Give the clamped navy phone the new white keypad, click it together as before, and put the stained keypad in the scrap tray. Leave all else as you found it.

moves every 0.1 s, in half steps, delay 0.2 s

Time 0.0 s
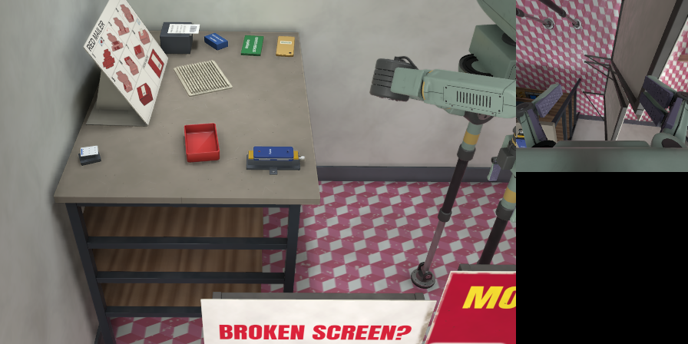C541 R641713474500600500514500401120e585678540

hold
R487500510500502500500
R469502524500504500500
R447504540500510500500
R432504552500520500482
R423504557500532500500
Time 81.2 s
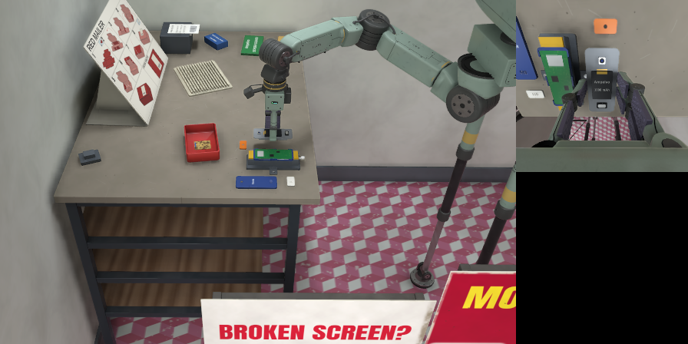C541 R517745579500600500500500600048e586693634

R501520447
R500520474
R501514490
R500506500
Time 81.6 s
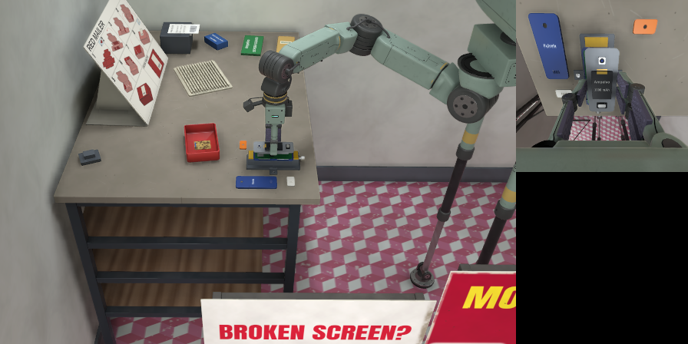C541 R517747565500600500500500600048e582693627

hold
hold
hold
hold
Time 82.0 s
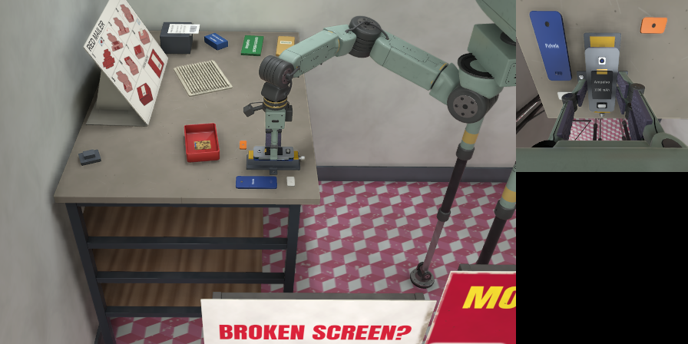C541 R517748564500600500500500600048e582694628

R500502500
R500504500
R500506500
R500508500
R500508500
R500508500
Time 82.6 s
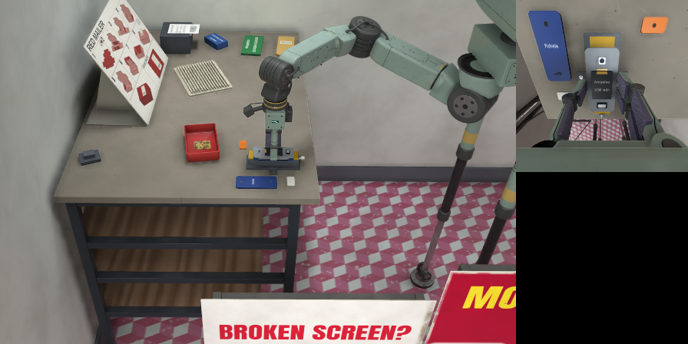C541 R517749564500600500500500600048e581694628

R500512500
R500516500
hold
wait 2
R500520500
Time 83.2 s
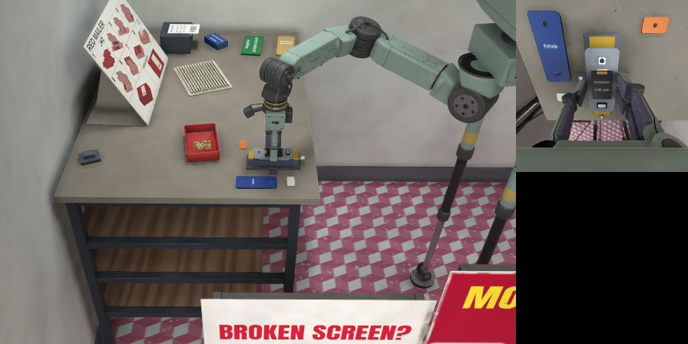C541 R517750564499600500500500600048e581695628

R500524500
R500524500
R500524500
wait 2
R500514500
R500504500
R500500500
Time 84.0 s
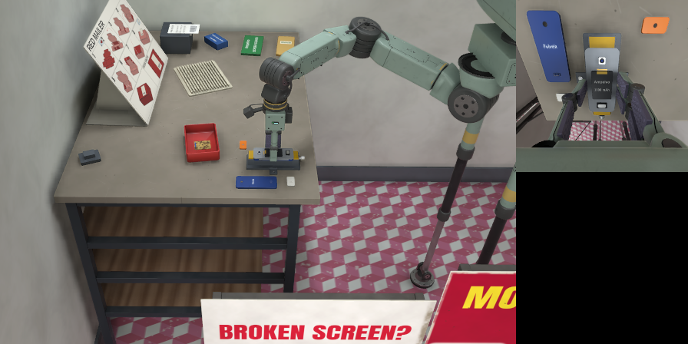C541 R517750565500600500500500600048e581695628

R500498500
hold
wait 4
R500498500500500500510
R500498500500500500504
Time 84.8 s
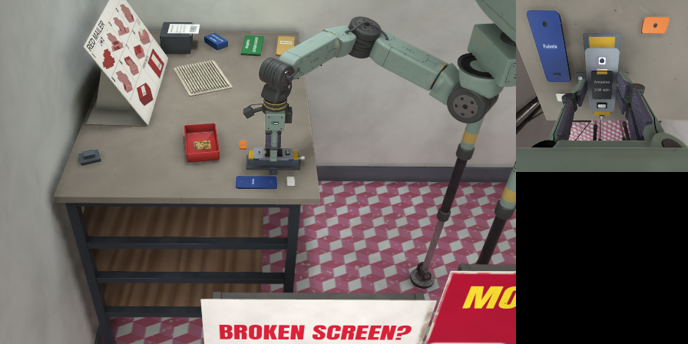C541 R517750565500600500500500600048e582695628

hold
hold
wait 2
R500492500
R496482503500500500495
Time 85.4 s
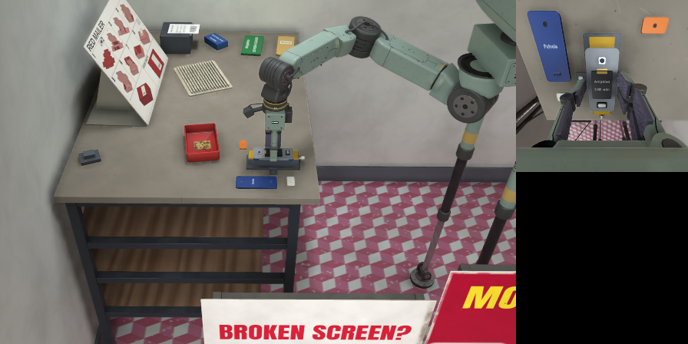C541 R517750565500600500500500600052e582694628

R479474521
R457476540
R436486561
R425500569
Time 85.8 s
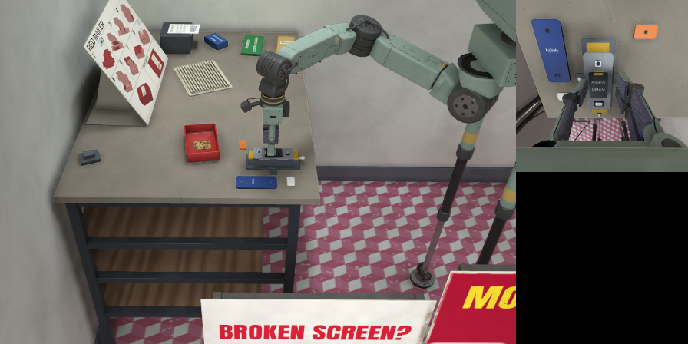C541 R511744570500600500500500600047e581693627

R429518568
R439532557
R460542536
R480544519
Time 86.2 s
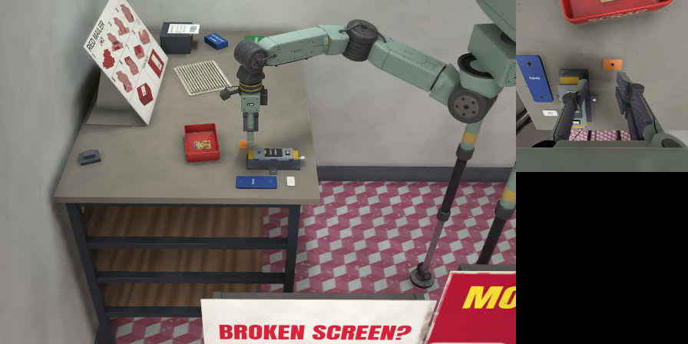C541 R497749584500600499500501600047e578696623

R493530507
R498514500
hold
R500502500
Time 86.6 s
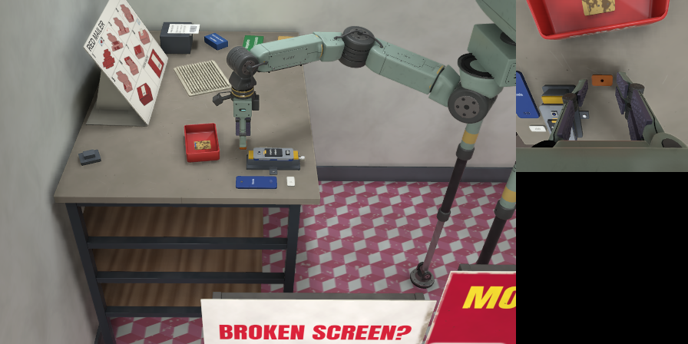C541 R495754585500600500500500600047e577700622

hold
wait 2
R500510500500502500500
R500520502
R500522502
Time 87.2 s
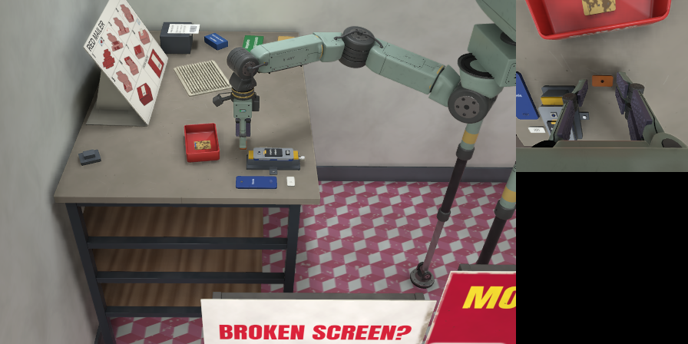C541 R495756585500600500501500600047e577700623

R500514500
R500508500
hold
hold
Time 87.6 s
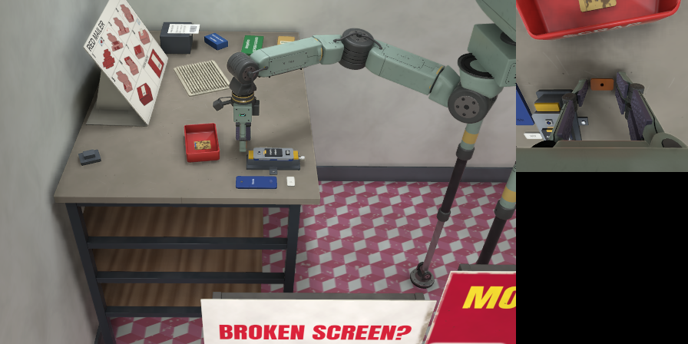C541 R495758585500600500501500600047e577702623

R500502500500500500483
hold
hold
hold
hold
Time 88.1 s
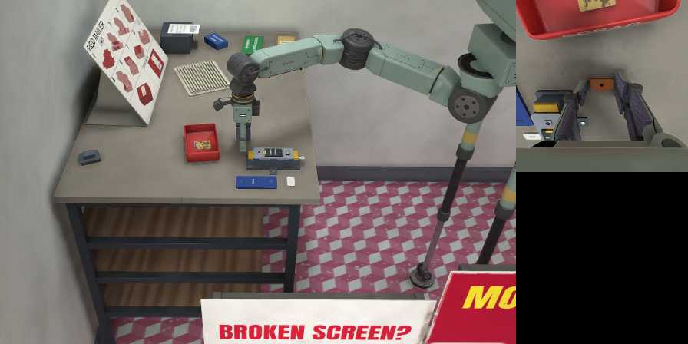C541 R495758585500600500501500600038e577702623

hold
hold
hold
R500498500
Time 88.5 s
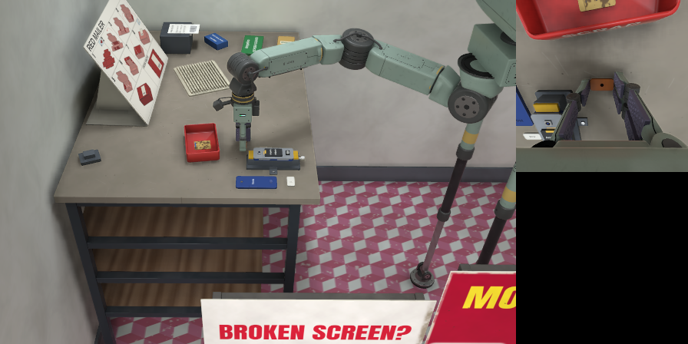C541 R495758585500600500501500600038e577702623

R500490498
R502468498
R505446491
R518432469
R531436445
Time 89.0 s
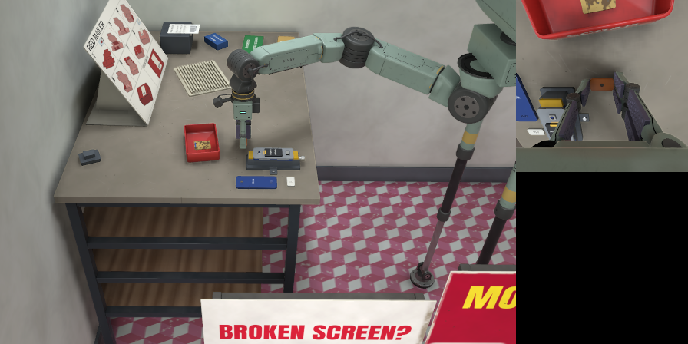C541 R496750584500600500501500600038e577698623

R541460428500498500500
R544488421
R537512434
R526520454
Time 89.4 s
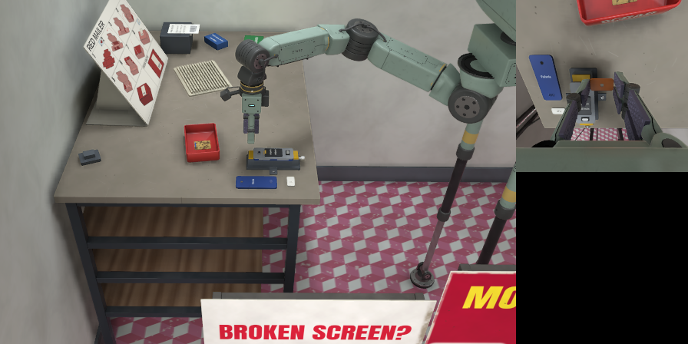C541 R504743569499600500500500600038e578693621

R513520478
R503516492
R500508500
hold
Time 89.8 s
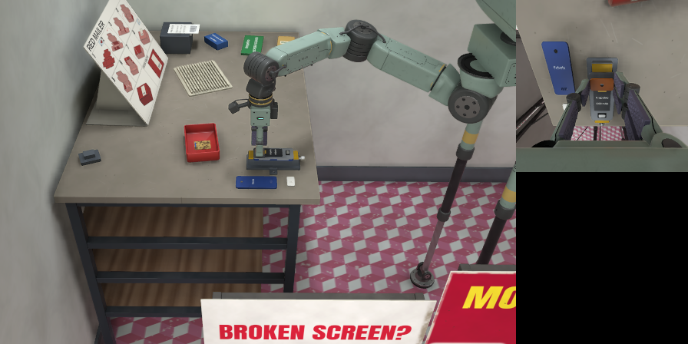C541 R507747564500600500500500600038e578694621

hold
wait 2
R500502500
R500504500
R500506500
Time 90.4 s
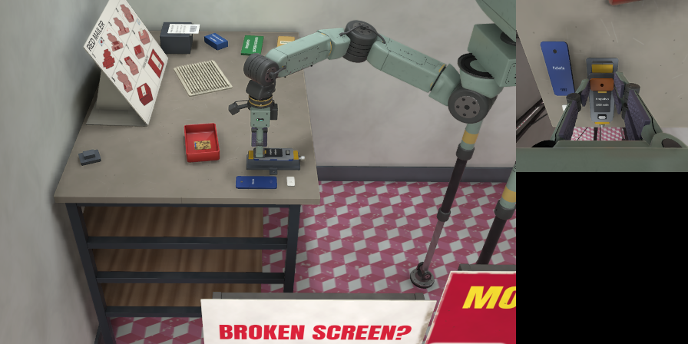C541 R507747564500600500500500600038e578694621

R500506500
R500508500500500498500
R500508500
R500512500
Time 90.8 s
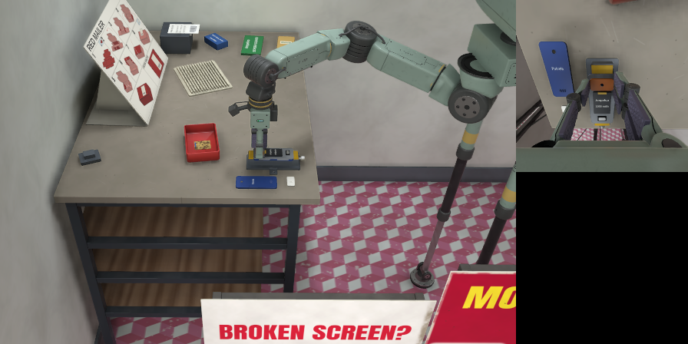C541 R507748564500600500500500600038e577695621

R500516500
hold
hold
hold
R500520500
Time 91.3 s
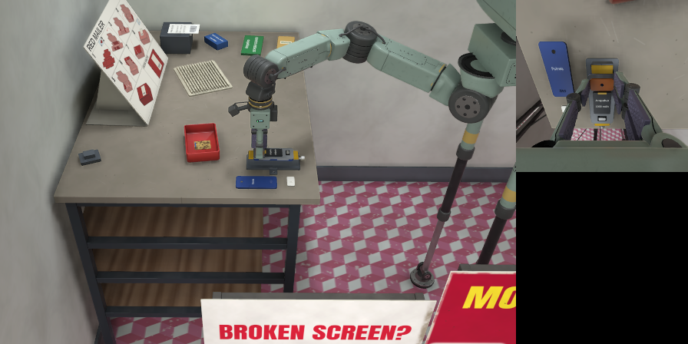C541 R507748564500600500500500600038e577695621

R500524500
R500526500
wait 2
R500514500
R500504500
R500500500
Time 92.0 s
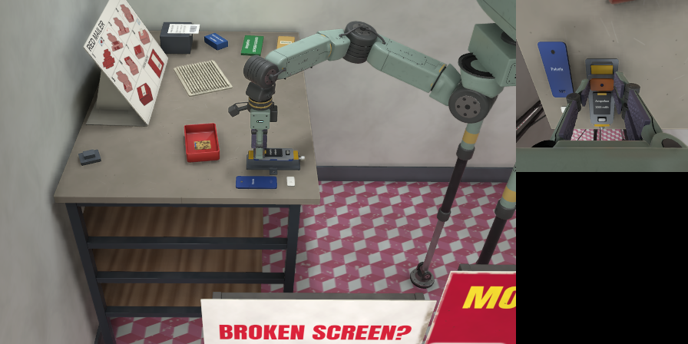C541 R507749565500600500500500600038e577695621

R500498500
hold
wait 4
R500498500500500500510
R500498500500500500504
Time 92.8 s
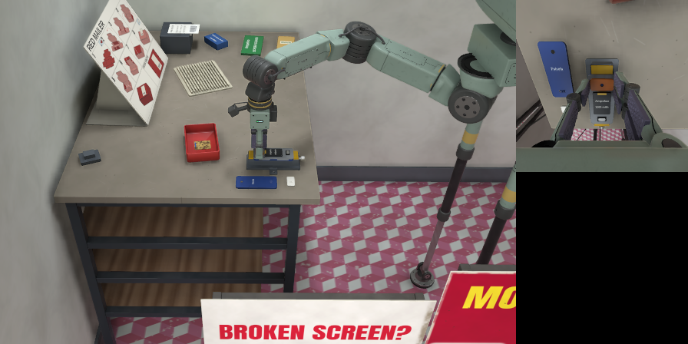C541 R507749565500600500500500600038e577695621

hold
hold
hold
hold
R500494500
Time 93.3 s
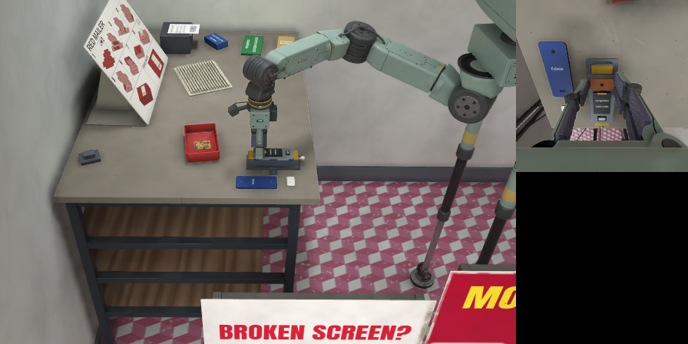C541 R507748564500600500500500600042e577695621

R504486497500500500504
R514480486
R530480472
R546486455
R557492446
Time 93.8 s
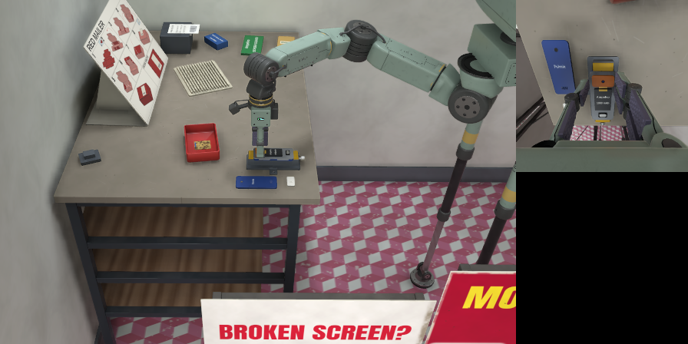C541 R509745563500600500500500600042e578693621

R562500439e500498498
R564510439
R553526448
R541536462
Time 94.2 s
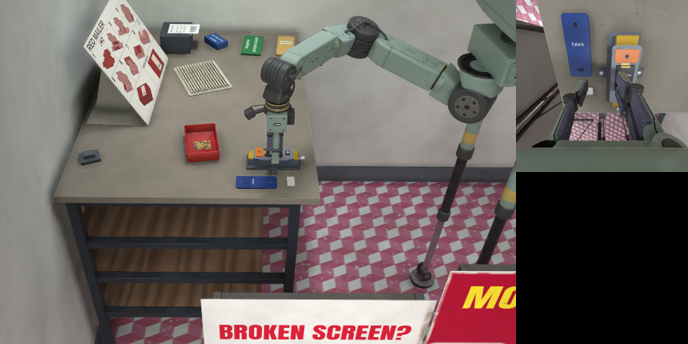C541 R523745549500600500500500600046e578691620

R523540479
R511536490
R503524495
R500512498
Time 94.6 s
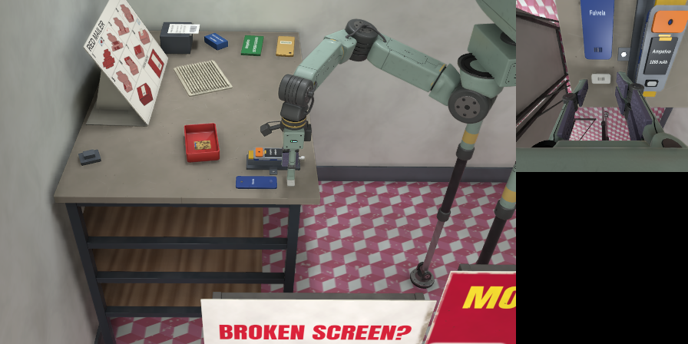C541 R529753544500600500500500600046e577694620

R500504500
hold
hold
hold
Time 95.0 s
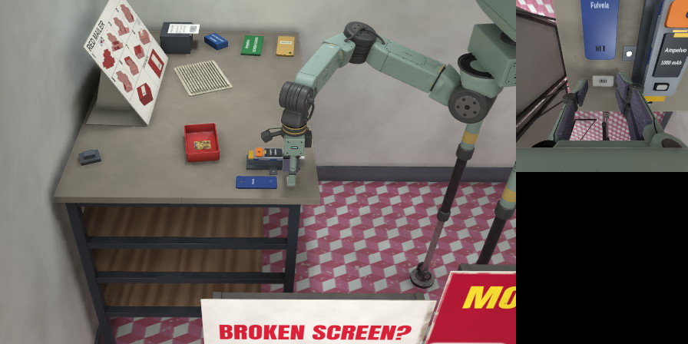C541 R529754543500600500500500600046e577695620

hold
R500510502
R498520502
R498522502
R500514500
R502508500
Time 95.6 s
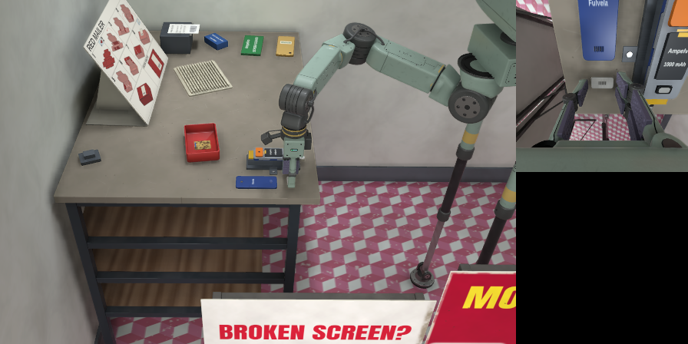C541 R529757544500600500500500600046e577696620

R500504500
hold
R500502500500500500483
hold
hold
